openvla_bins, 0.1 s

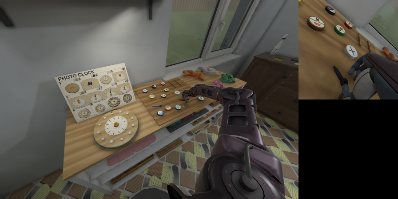R 281 1 800, 0 72 69, -19 -68 71, 14, tips 14 21 90, 14 58 90, 6 37 62, -8 34 55, -18 33 50. Base. Camera 555, 0 -74 -67

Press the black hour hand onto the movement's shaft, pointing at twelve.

129 129 129 128 128 128 14 129 136 126 130 121 126 129 128 127 129 128 127 127 128 127 128 128 128
